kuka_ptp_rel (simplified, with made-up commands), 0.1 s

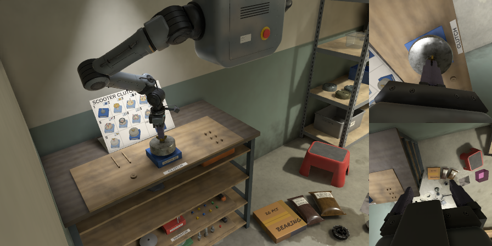R joints -46 124 18 98 -55 18 123, 453 -486 380, 0 0 -100, 0 -100 0, 94. L joints 46 57 -96 118 -59 -39 -165, 252 248 144, 0 0 -100, -82 58 0, 3. Torso joints 672. Base. Camera -834 756 899, 74 -44 -50, -54 -84 -7

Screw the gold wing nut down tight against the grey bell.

L: GRIP(24.3)
